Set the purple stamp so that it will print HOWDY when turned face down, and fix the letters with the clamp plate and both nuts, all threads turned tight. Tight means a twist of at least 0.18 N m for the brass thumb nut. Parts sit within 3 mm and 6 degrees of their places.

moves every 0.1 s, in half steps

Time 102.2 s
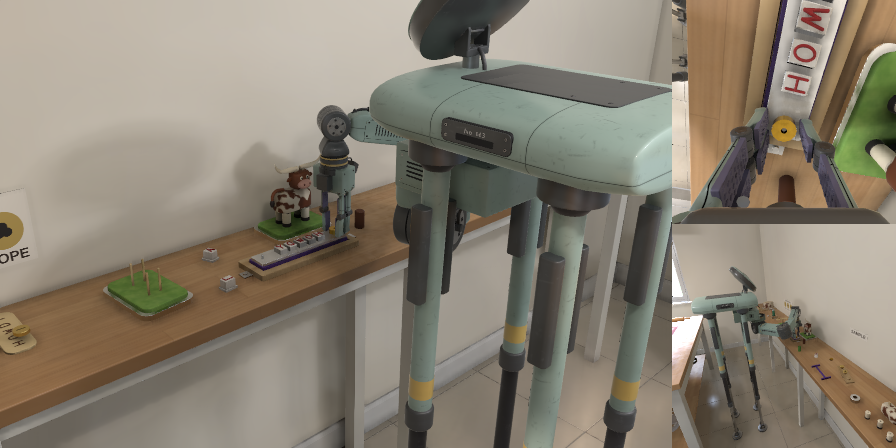C524 R495665621500600500416500554033e584620629

R500500500500514500500
R500500500500560500500e506474492
R500500500500592500495
R500500500500606500500e506456485
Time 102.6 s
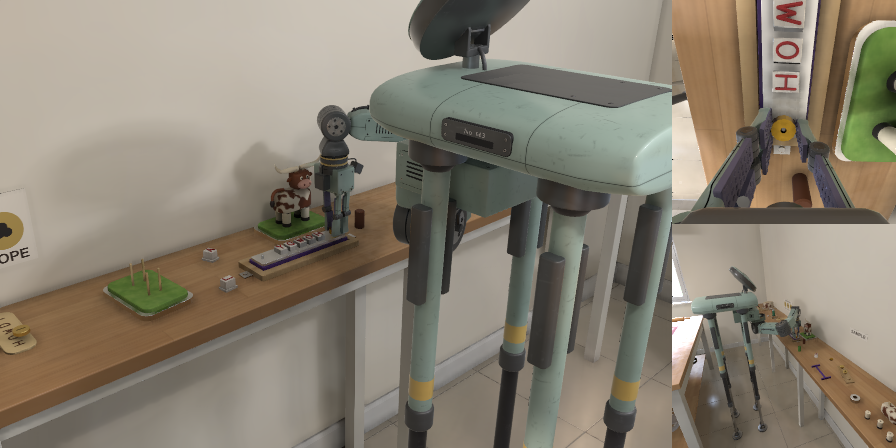C524 R495665621500600500439500579025e585615627

R500500500500610500500
R500500500500610500500e503452482
R500500500500610500500
R500500500500610500500e500474490
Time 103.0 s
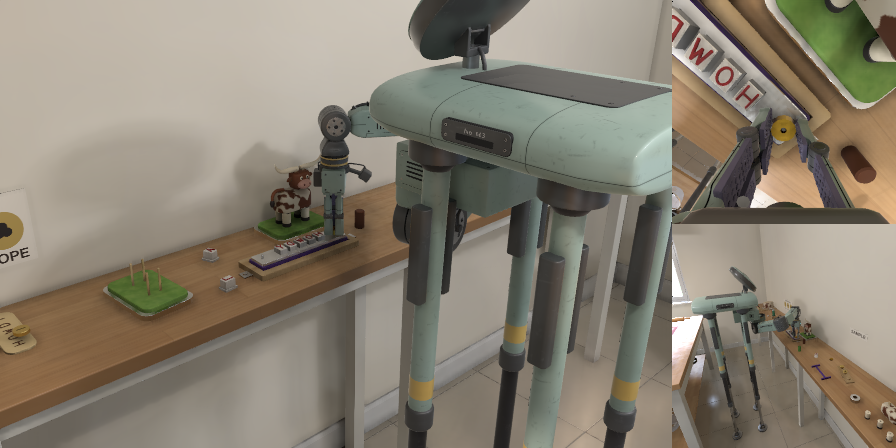C524 R496665621500600500516500599025e586605624

R500500500500608500500e496488495
R500500500500608500500e497502500
R500500500500608500500e500500500
R498500499500608500500e496502502
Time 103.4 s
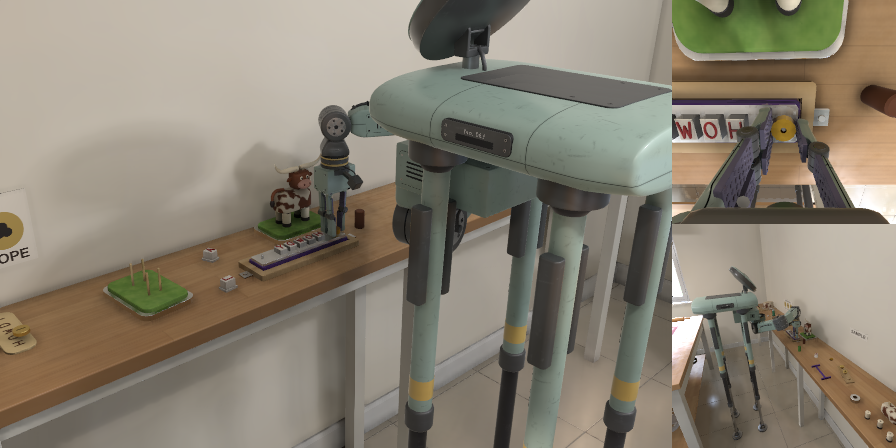C524 R496665621500600500582500557025e586604623

R498500499500610500500e497498500
R498500499498610499500e498504503
R498500499498608499500e499500502
R498500499500608500500e500492497
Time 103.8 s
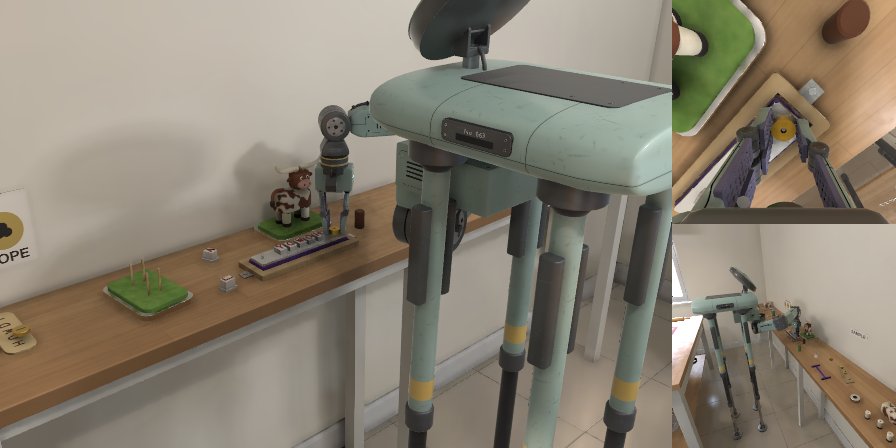C524 R496665621500600500598500480025e586604623

R498500499500608500500e500498500
R498500499500596500500
R498500499500582500500
R498500499500548500500
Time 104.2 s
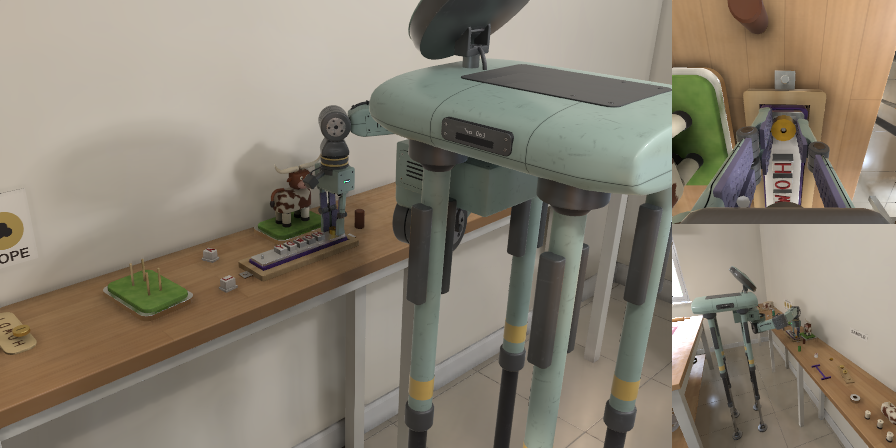C524 R496665621500600500561500421025e586601622

R499500502500518500500
hold
hold
R497500500500486500510
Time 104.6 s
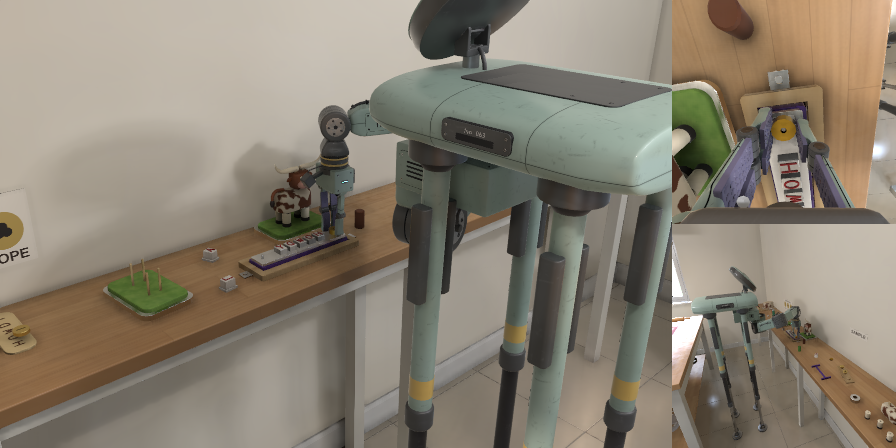C524 R496665621500600500554500416025e586600622

R497500500500468500508
R500500500500436500500
R502500501500408500500
R500500500500394500500e498544516
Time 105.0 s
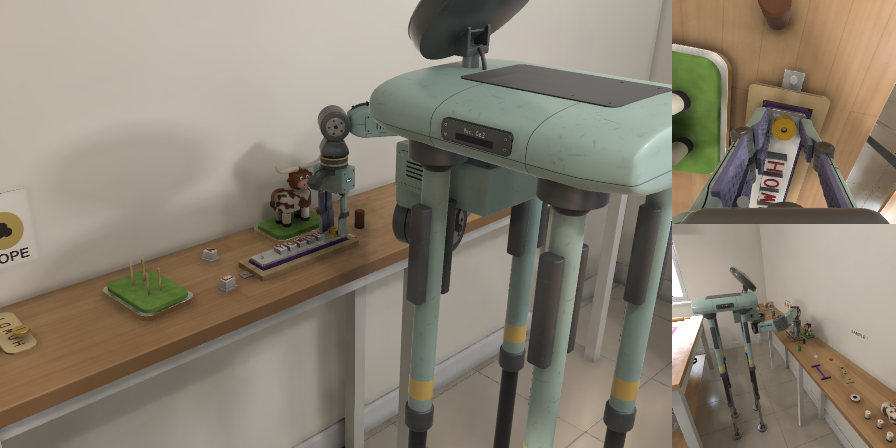C524 R495665621500600500585500447033e586606625

R500502500500392500500
R500500500500390500500e496542515
R500500500500390500500
R500500500500390500500
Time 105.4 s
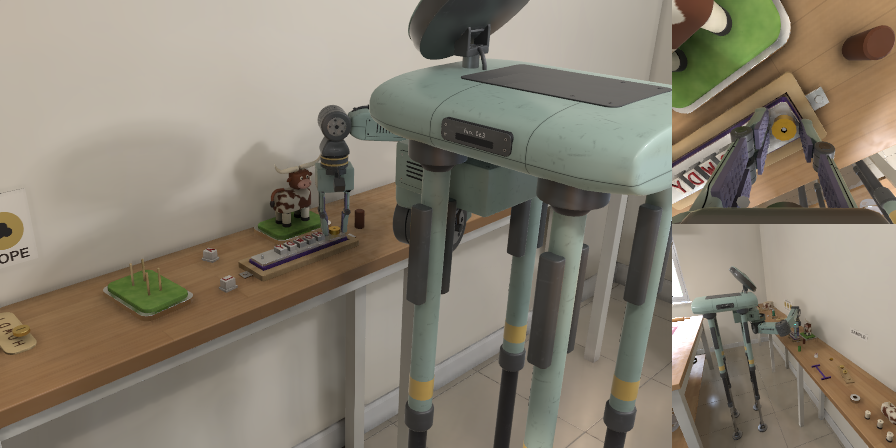C524 R495665621500600500597500525033e585616628

R500500500500392500500e494528508
R500500500500392500500e498494499
R500500500500390500500
R500500500500390500500e499502502
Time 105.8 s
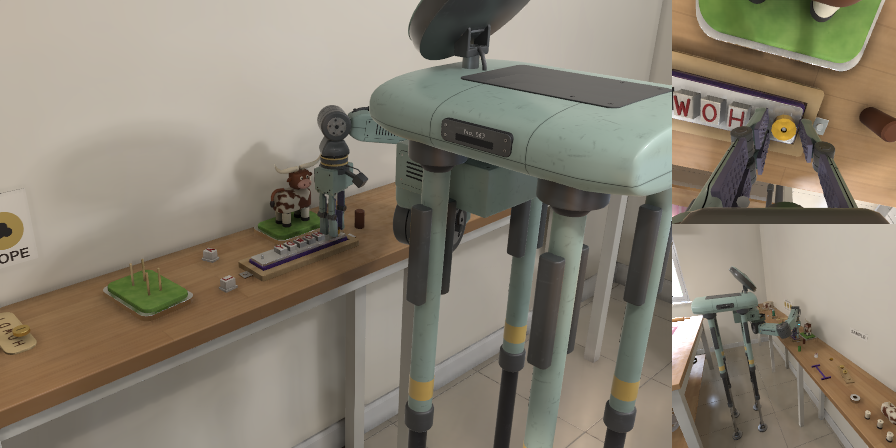C524 R495665621500600500548500588033e584620629

R500502500500390500500e501494498
R500500500502390501500e501496498
R500500500500392500500e501492498
R500500500500392500500e499504502
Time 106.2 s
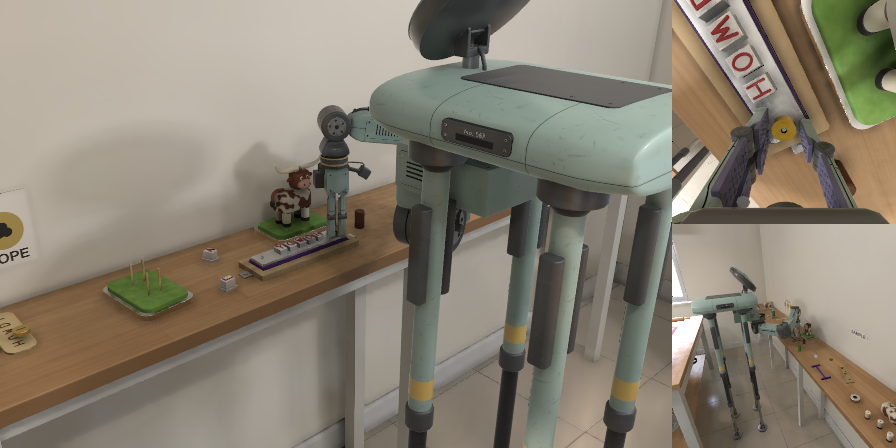C524 R495665621500600500469500595033e584618629

R500500500500394500500e502504501
R500500500500402500500e500498500
R500500500500422500489e500498500
R500500500500466500500
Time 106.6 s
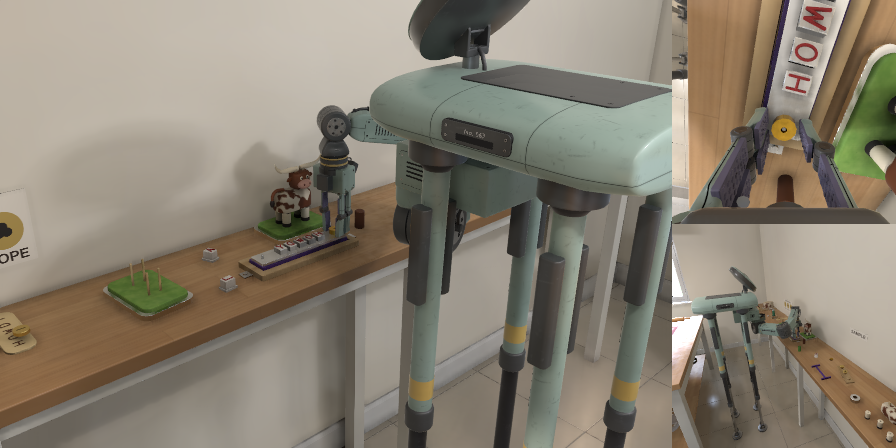C524 R495665621500600500415500552033e584619629

R500500500500514500500
R500500500500560500500
R500500500500592500500e508466489
R500500500500604500500
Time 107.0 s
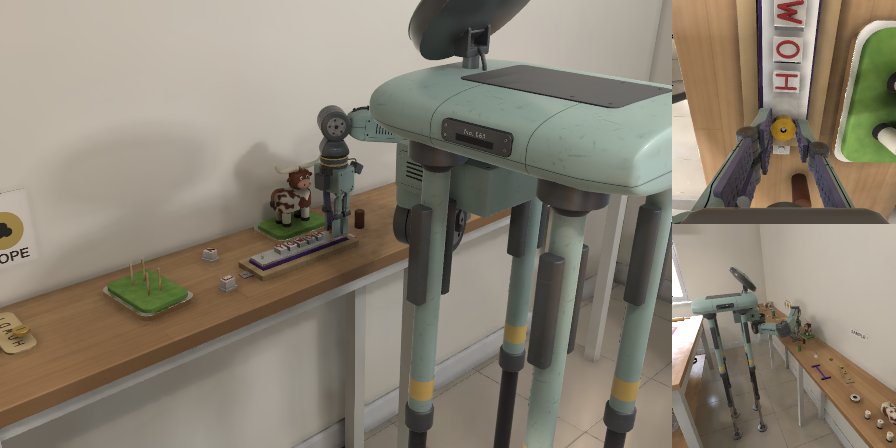C524 R495665621500600500439500579025e585615628

R500500500500608500495e506456485
R500500500500610500500
R500500500500612500500e503454482
R498500499500612500500
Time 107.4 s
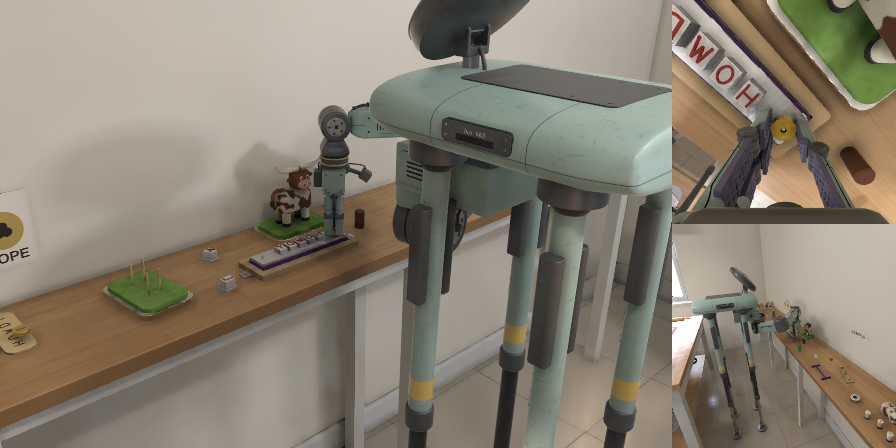C524 R496665621500600500515500599025e586606624

R498500499500610500500e499484494
R498500499500610500500e497498500
R498500499500610500500e498506503
R498500499500608500500e497500500
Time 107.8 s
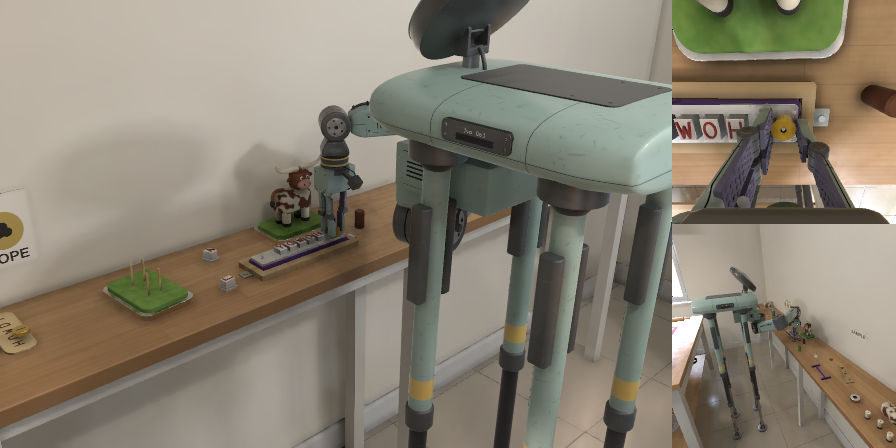C524 R496666621500600500582500557025e586604623

R498500499500610500500e496504502
R498500499500610500500
R499500502498610499500e499500502
R499500502498610499500
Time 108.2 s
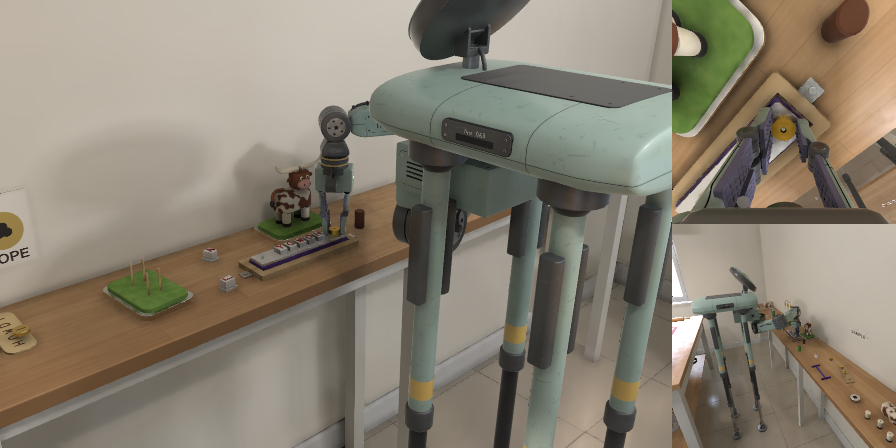C524 R496666621500600500598500478025e586603623

R499500502500606500500e498506503
R500500500501598498500e499502502
R499500502500582500500
R499500502500550500500
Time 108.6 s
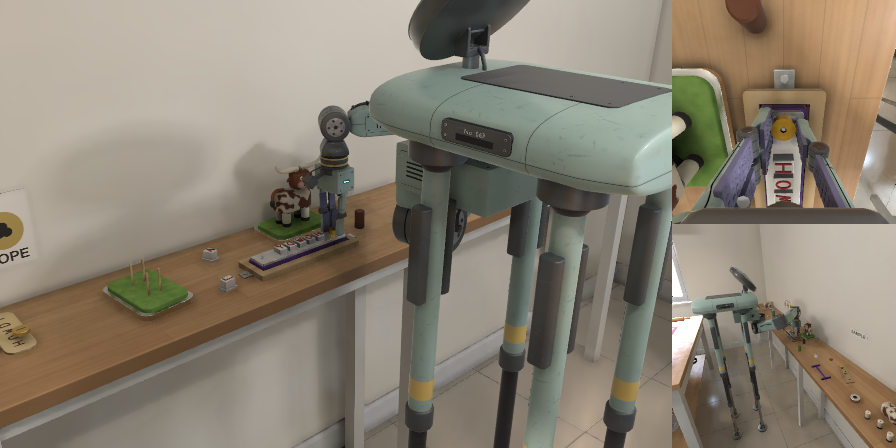C524 R496666621500600500560500420025e586602623

hold
hold
hold
R500500500500486500510
